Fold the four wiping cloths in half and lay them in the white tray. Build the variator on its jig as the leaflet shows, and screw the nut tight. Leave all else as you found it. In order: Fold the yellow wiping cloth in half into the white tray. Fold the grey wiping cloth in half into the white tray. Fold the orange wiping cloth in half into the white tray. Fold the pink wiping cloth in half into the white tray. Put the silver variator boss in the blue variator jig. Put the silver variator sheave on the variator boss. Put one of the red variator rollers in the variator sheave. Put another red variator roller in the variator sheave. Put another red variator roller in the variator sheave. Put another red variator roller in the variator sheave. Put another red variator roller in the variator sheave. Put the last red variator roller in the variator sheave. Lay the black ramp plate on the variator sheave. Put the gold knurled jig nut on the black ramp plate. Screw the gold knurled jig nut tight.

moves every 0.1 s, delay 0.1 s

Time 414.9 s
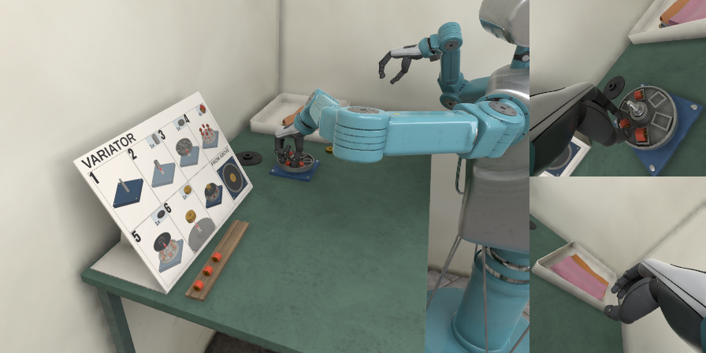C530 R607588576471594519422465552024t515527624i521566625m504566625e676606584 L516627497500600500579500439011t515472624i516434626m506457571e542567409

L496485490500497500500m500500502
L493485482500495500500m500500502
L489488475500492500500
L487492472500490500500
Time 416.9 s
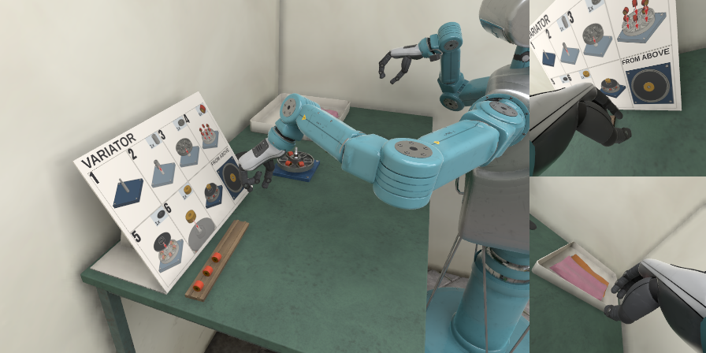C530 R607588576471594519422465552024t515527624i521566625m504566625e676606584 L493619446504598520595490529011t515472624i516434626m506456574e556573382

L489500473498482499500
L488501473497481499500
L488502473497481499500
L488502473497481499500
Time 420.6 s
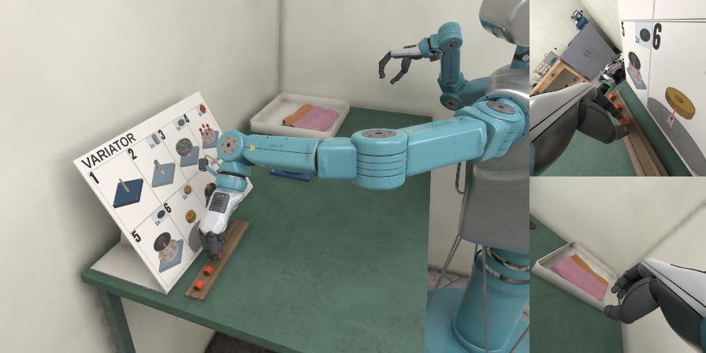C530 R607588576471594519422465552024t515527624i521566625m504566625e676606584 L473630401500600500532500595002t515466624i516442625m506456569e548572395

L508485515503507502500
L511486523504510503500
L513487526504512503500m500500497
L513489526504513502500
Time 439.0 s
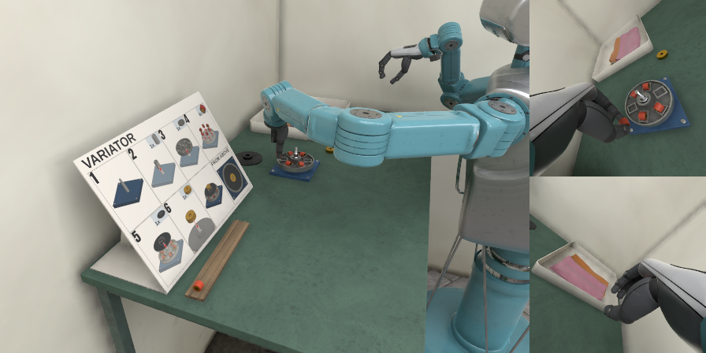C530 R607588576471594519422465552024t515527624i521566625m504566625e676606584 L509619495500600500505500400002t515466624i516442626m506455563e542568408

L508505522500511500500
L506506518500508500500
L504508512500506500500e498499513
L502511505e499501506
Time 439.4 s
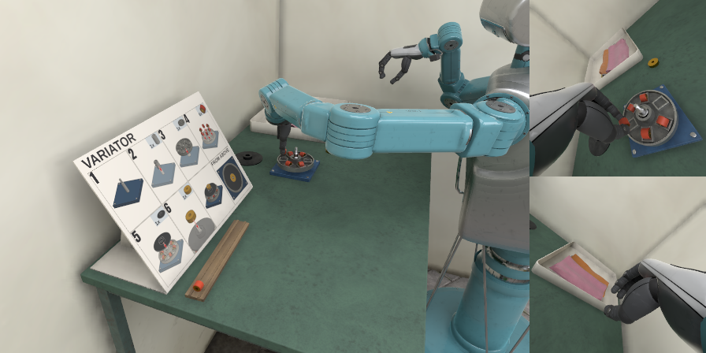C530 R607588576471594519422465552024t515527624i521566625m504566625e676606584 L513621504500600500488500401002t515466624i516442626m506455563e540569418

L500509501
L500505499
hold
hold
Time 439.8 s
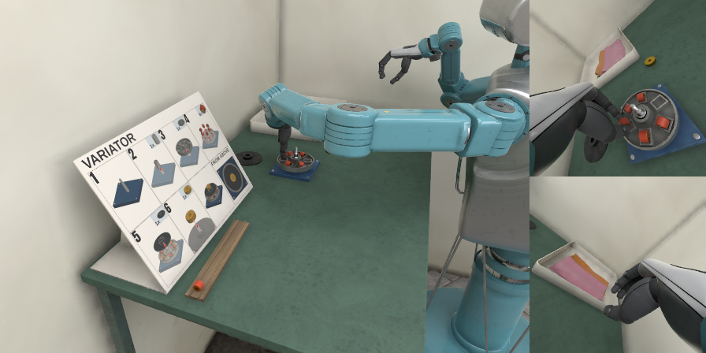C530 R607588576471594519422465552024t515527624i521566625m504566625e676606584 L513624505500600500486500401002t515466624i516442626m506455563e540570419

hold
L500501500
L499502499
L499503499
L499503499
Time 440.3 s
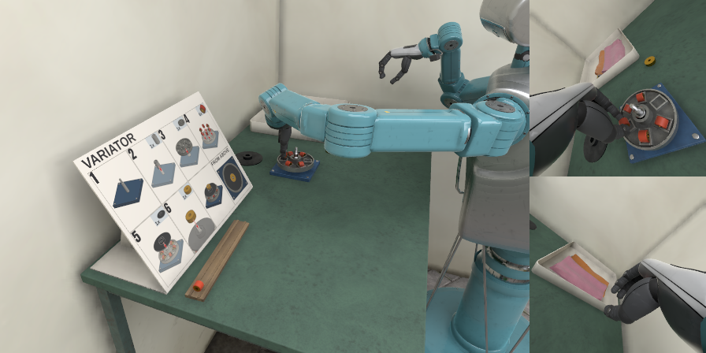C530 R607588576471594519422465552024t515527624i521566625m504566625e676606584 L513624505500600500486500401002t515466624i516442626m506455563e540570419

L500503500
L500504500
L500504500
L500503500
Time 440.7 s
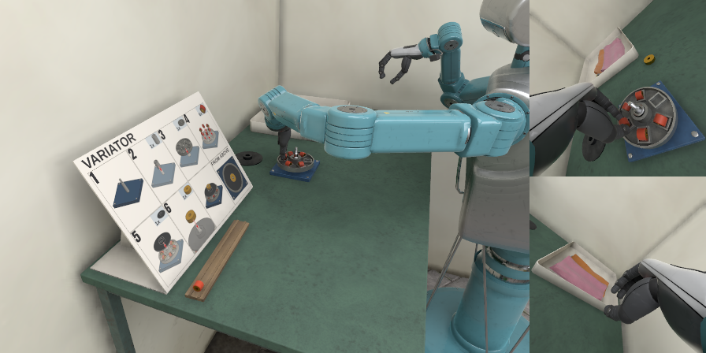C530 R607588576471594519422465552024t515527624i521566625m504566625e676606584 L513626505500600500486500401002t515466624i516442626m506455563e540571419

L500504500
L500504500
L500503500
L500500500
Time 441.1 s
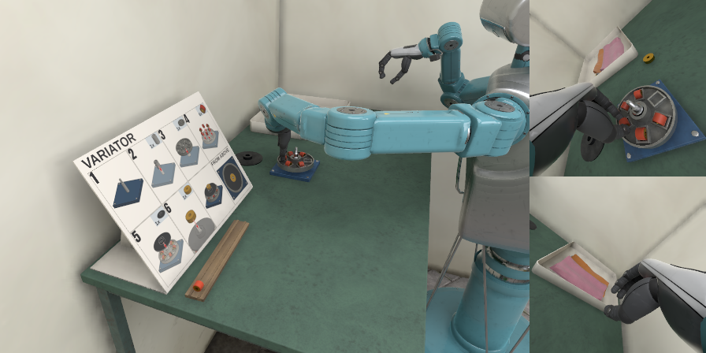C530 R607588576471594519422465552024t515527624i521566625m504566625e676606584 L513627505500600500486500401002t515466624i516442626m506455563e540571419

hold
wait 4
Lt501495498i501506498
Lt500499500i500501500
Lt500501500i500499500
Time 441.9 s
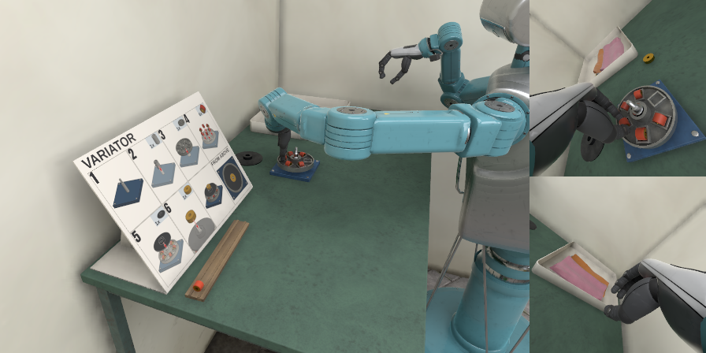C530 R607588576471594519422465552024t515527624i521566625m504566625e676606584 L513627505500600500486500401003t516466624i516442626m506455563e540571419

Lt500501500i500498500
Lt500502500i500498500
Lt500503500i499497500
Lt500505500i499493500m500502503
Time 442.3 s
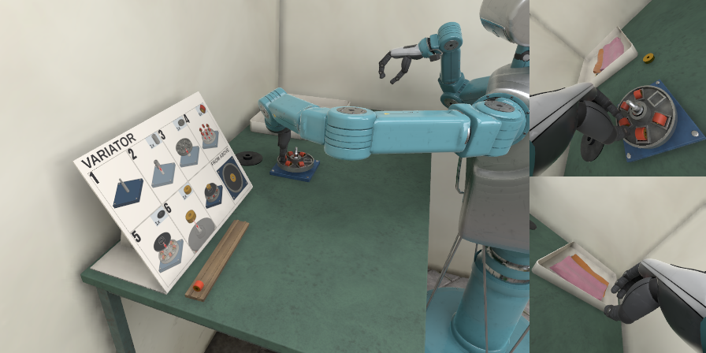C530 R607588576471594519422465552024t515527624i521566625m504566625e676606584 L513627505500600500486500401006t515469624i516440626m506455563e540571419

Lt500503500i499495500m500501504
Lm500501508
hold
L500497500m500500505
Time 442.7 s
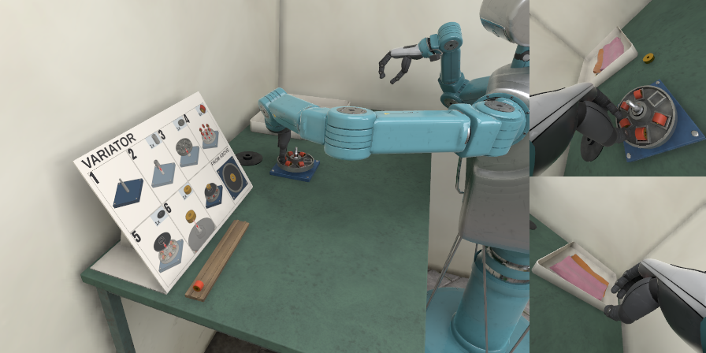C530 R607588576471594519422465552024t515527624i521566625m504566625e676606584 L513627505500600500486500401011t515472624i515434626m506457569e540571419

L500492500
L499488497500499500500m500500502
L497487492500497500500m500500502
L494487484500494500500
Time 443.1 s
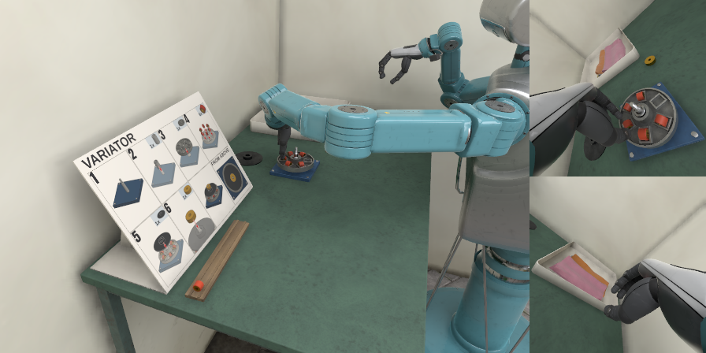C530 R607588576471594519422465552024t515527624i521566625m504566625e676606584 L513623504500600500487500401012t515472624i515434626m506457573e540570419

L491488475500491500500
L490491472500489500500
L491496473500488500500
L491499475500488500500
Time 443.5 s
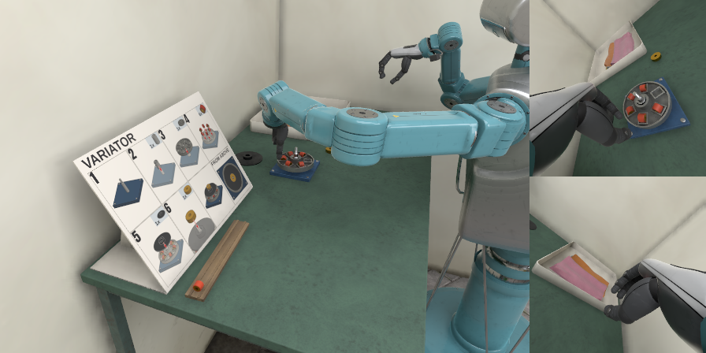C530 R607588576471594519422465552024t515527624i521566625m504566625e676606584 L509619494500600500501500400012t515472624i515434626m507457574e542569410

L491499476500487500500
L492499476500486500500
L492500476500486500500
L492500476500485499500
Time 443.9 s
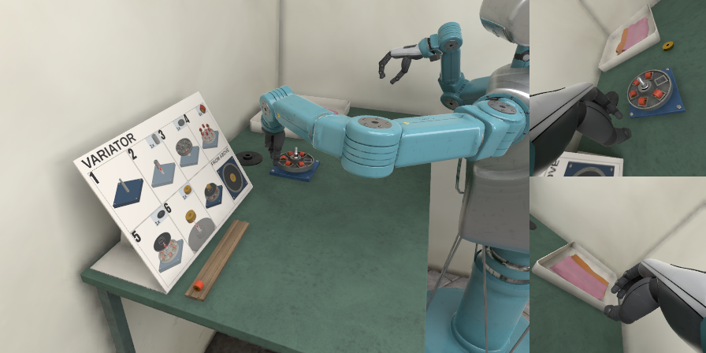C530 R607588576471594519422465552024t515527624i521566625m504566625e676606584 L505619484500600500520500402012t515472624i515434626m507457574e545569400

L491500477500485499500
L491500477500484500500
L492500477500483500500
L492500476500483499500
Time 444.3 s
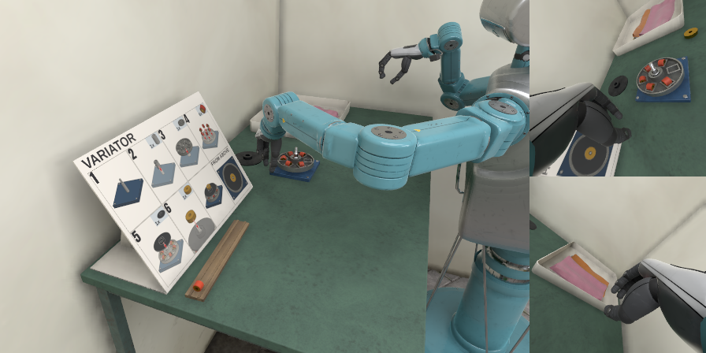C530 R607588576471594519422465552024t515527624i521566625m504566625e676606584 L501619474500600501543500410012t515472624i515434626m507457574e549570392

L492500476500483499500
L492500477500482500500
L492500478500482500500
L491500477500482500500
